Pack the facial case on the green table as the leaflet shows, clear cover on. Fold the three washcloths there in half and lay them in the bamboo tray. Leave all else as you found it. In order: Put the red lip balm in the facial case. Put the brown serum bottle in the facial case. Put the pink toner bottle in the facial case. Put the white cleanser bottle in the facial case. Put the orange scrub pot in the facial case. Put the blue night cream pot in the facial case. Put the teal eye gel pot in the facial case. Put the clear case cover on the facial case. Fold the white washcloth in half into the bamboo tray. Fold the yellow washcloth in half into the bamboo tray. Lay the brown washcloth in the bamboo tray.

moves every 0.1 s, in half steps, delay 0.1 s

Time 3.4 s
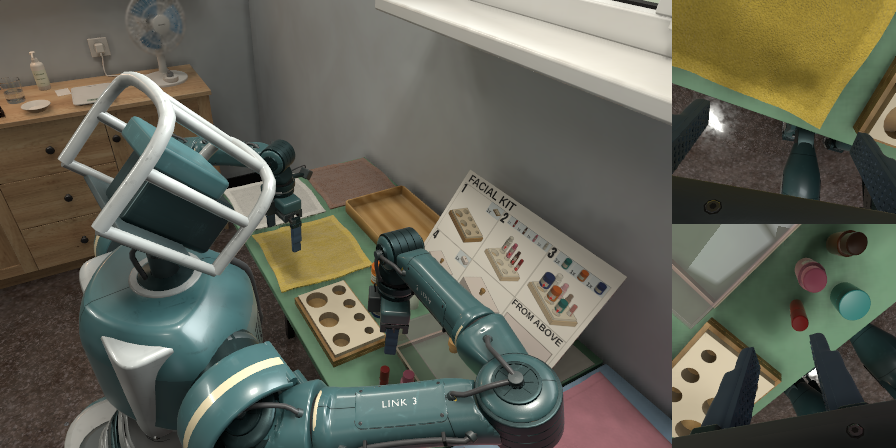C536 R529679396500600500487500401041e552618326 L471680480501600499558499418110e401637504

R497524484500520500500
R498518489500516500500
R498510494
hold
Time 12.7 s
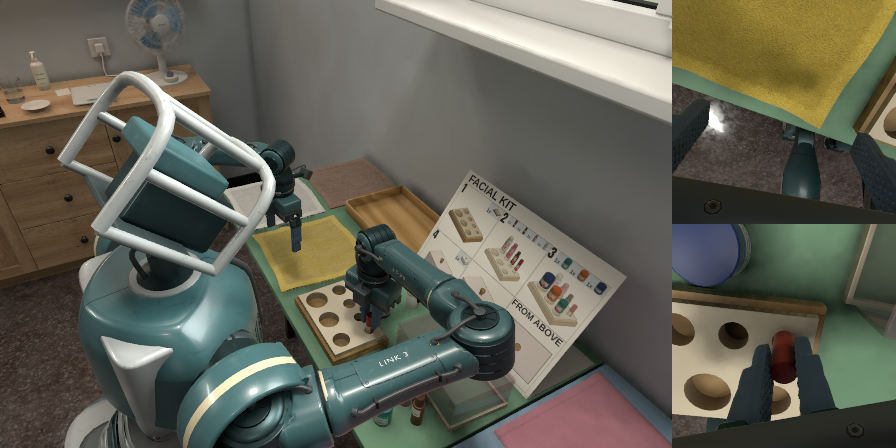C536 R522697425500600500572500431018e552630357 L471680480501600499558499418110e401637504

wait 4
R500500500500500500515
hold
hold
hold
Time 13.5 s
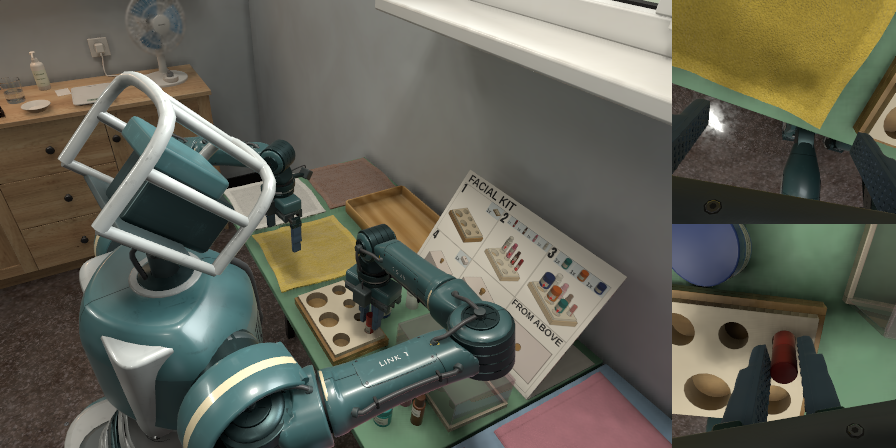C536 R522697425500600500572500431027e552630357 L472680480501600499558499418110e401637504

hold
hold
R500486500
R500468500
R502450499500498500500
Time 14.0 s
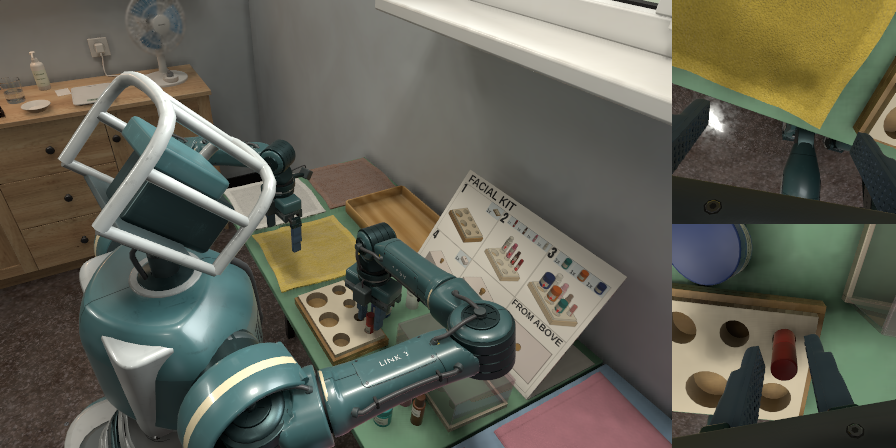C536 R522695425500600500572500431033e552629357 L472680480501600499558499418110e401637504

R503442492
R512442468500494500500
R521448445498490501500
R527466431498488501500
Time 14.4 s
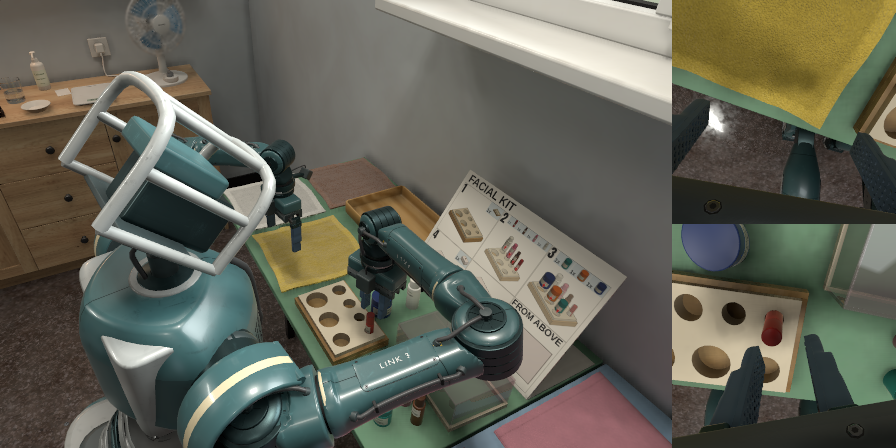C536 R524684421500600500575500433033e552624353 L471680480501600499558499418110e401637504

R528486428500486500500
R528498425500484500500e509504416
R530500421500484500500e503504412
R530500418498486501500
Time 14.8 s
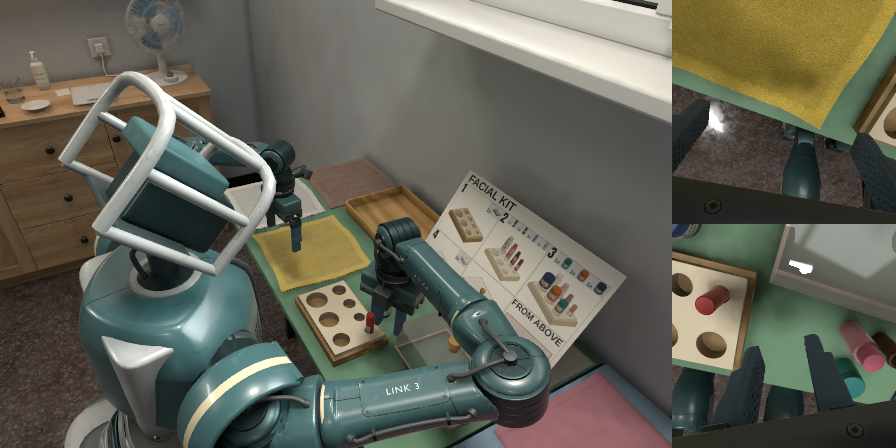C536 R530681406500600501581500442033e554624337 L472680480501600499558499418110e401637504

R531500417498486501500
R531500420500484500500
R532502424499484498500
R530508431499488498500
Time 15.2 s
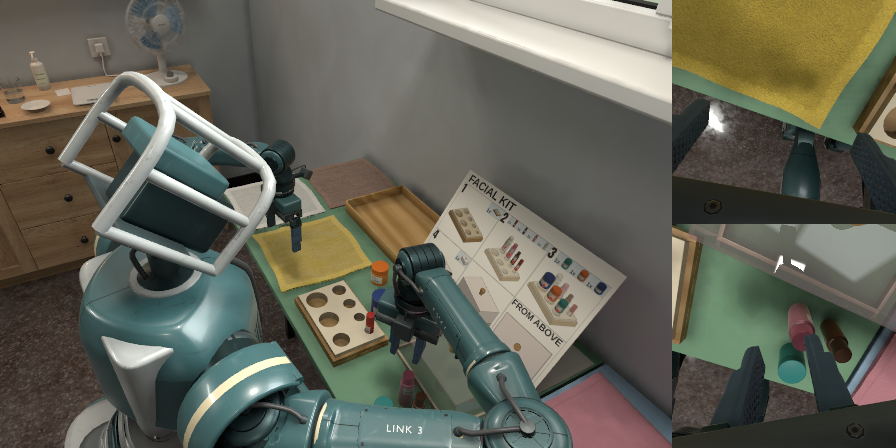C536 R536681389499600501587501451033e553627318 L472680480501600499558499418110e401637504

R528516441500490500500
R522520455
R515520468498496501500e488510468
R507512483e493498485
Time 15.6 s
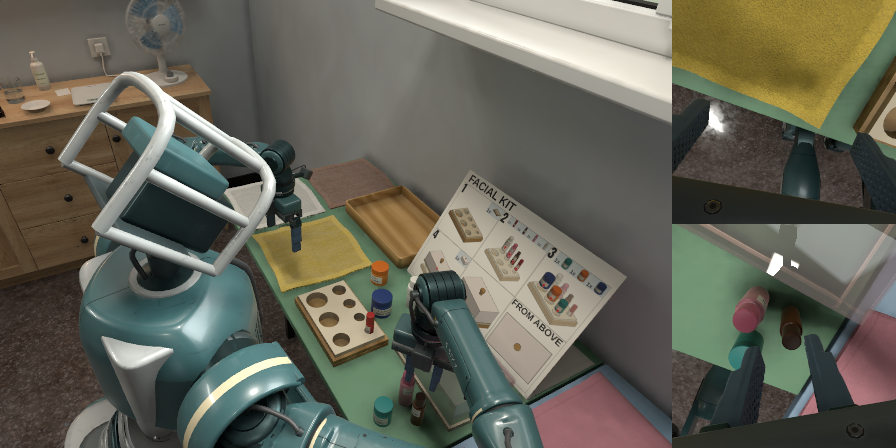C536 R542684377499600500590501456033e549631303 L472680480501600499558499418110e401637504

R502504496499498498500e499498498
Re501500502
hold
hold
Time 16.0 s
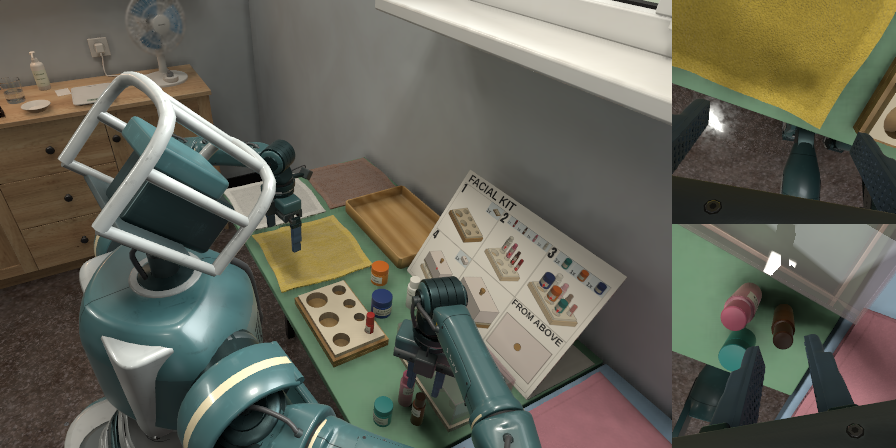C536 R542685376500600500591500458033e549632302 L471680480501600499558499418110e401637504

R500506500
R500514500
R500526500
R500532500
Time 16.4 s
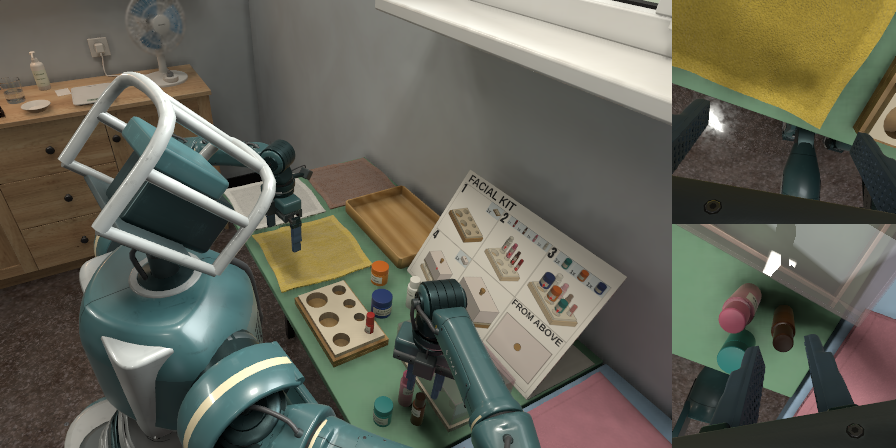C536 R542687376500600499590500457033e549632302 L472680480501600499558499418110e401637504

R500534500
R498534501
R498528501
R500520500
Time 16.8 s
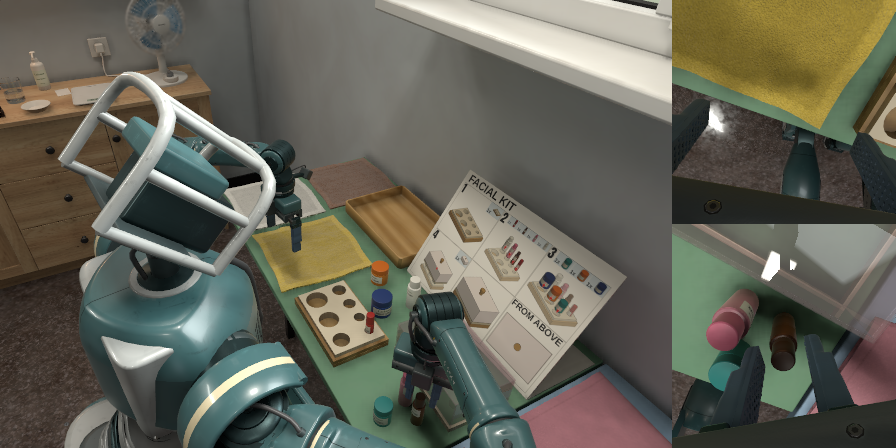C536 R542694376500600499590500457033e549635302 L472680480501600499558499418110e401637504

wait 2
R500500500
hold
R500500500500500500497
hold
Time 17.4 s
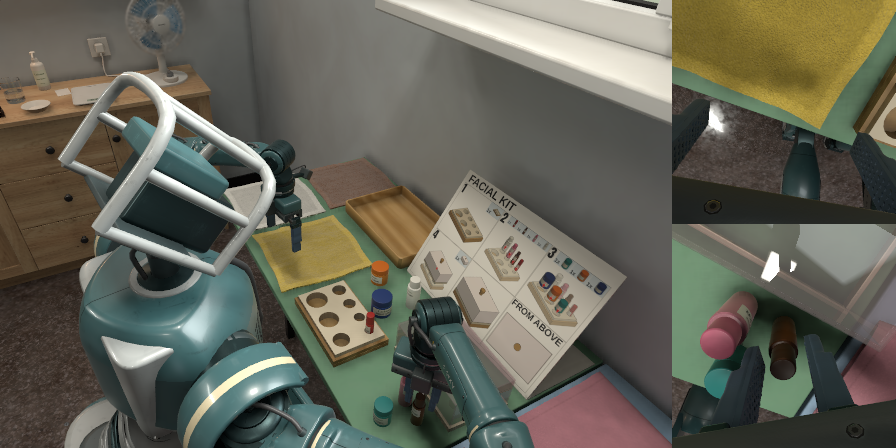C536 R542696376500600499590500457033e549636302 L472680480501600499558499418110e401637504

R500500500500500500497
hold
R500500500500500500497
hold
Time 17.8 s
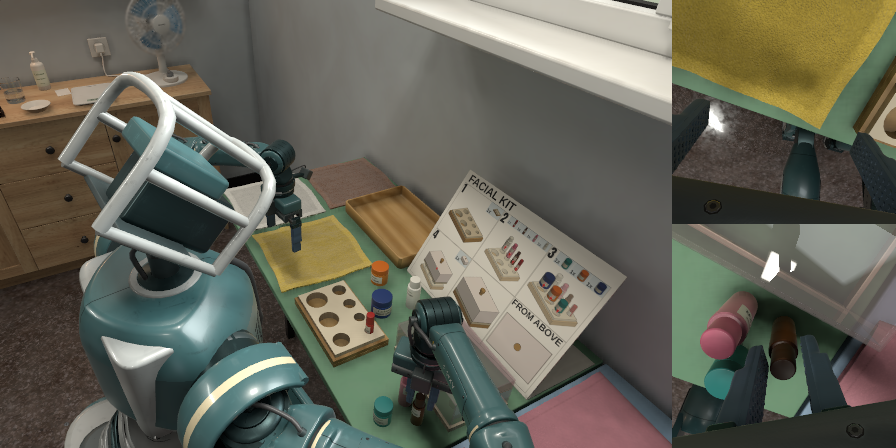C536 R542696376500600499590500457027e549636302 L472680480501600499558499418110e401637504

R500500500500500500497
hold
R500500500500500500497
hold
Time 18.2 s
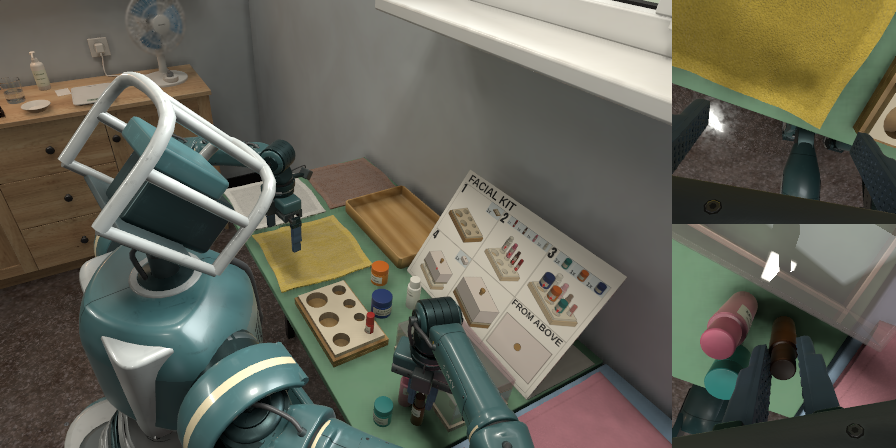C536 R542696376500600499590500457021e549636302 L472680480501600499558499418110e401637504

R500500500500500500497
hold
R500500500500500500497
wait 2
R500486500
R500468500
R500446500
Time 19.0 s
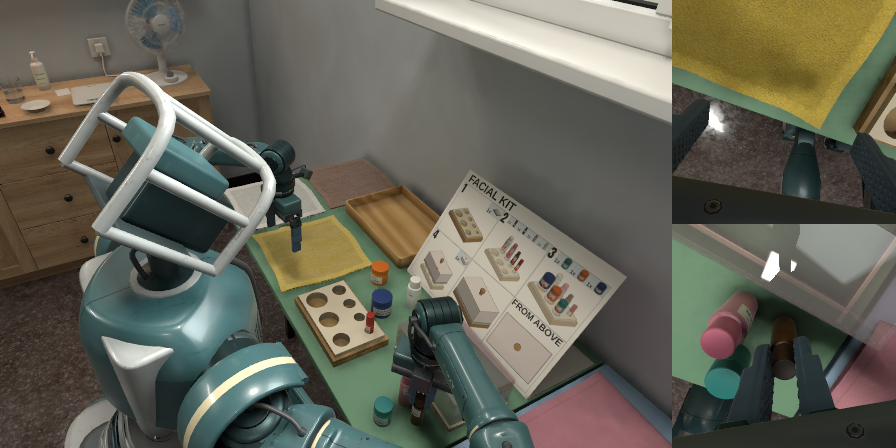C536 R542695376500600499590500457017e549635302 L472680480501600499558499418110e401637504

R500430500
R497416503500502500500e497466503
R492410509500504500500e499460511
R487424522500506500500e504460529
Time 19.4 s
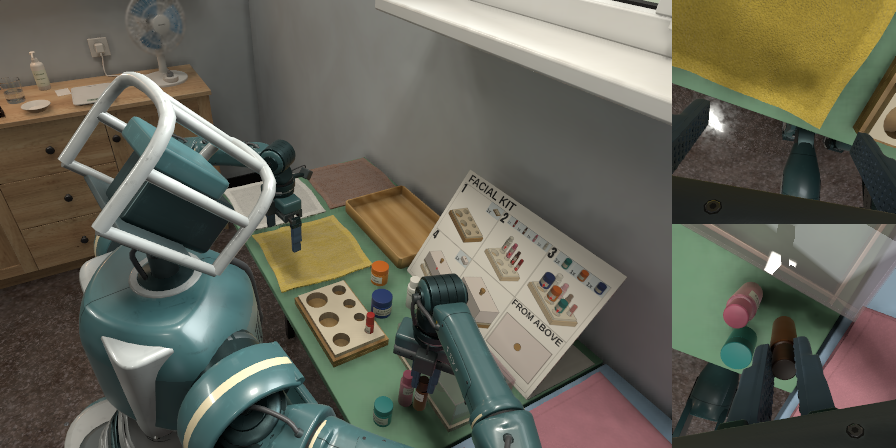C536 R542681376500600500590500457017e549631302 L472680480501600499558499418110e401637504

R480448538500508500500
R472470562500512500500
R463480582500514500500
R460490591498514501500
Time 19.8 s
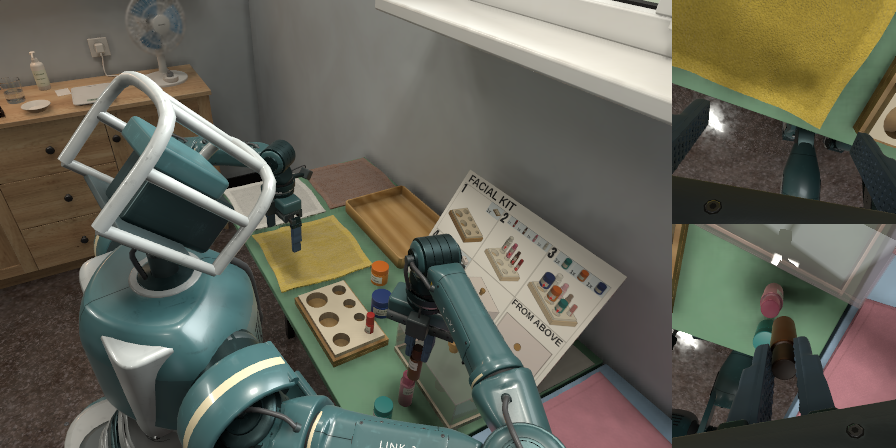C536 R538669384500600500587500451017e551623311 L472680480501600500558499418110e401637504

R461498587500512500500e506472595
R462502584500512500500e499474591
R462502584501512502500e495480589
R462504584501514502500
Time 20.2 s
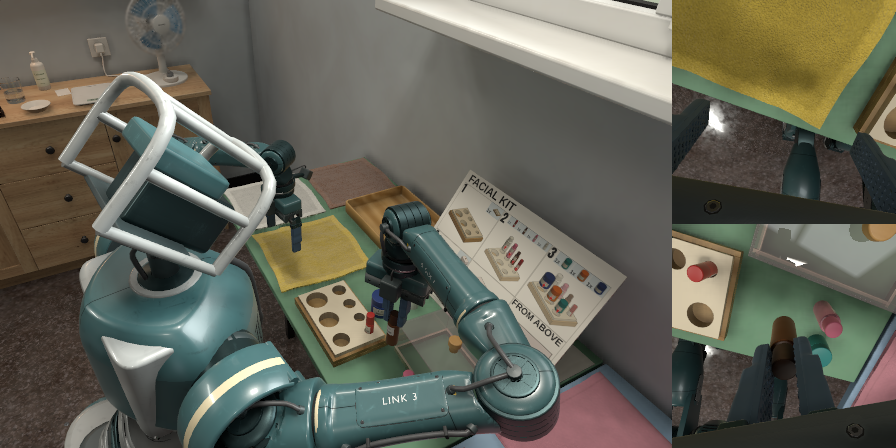C536 R530668403500600499583500444017e552617332 L472680480501600500558499418110e401637504

R463504582500514500500
R465504581502512499500
R469510580502512499500
R473526579501510502500
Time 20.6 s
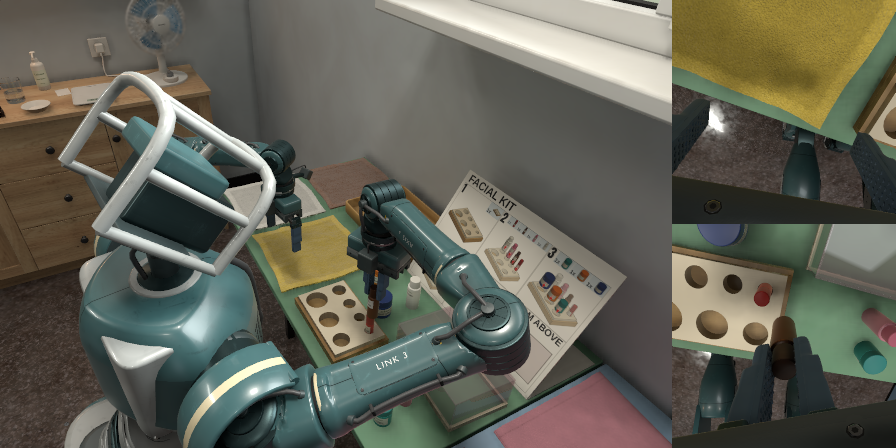C536 R522669420500600499577500436017e550615351 L472680480501600500558499418110e401637504

R479542574501508502500e479514571
R490556549
R497562521502502499500
R501558504
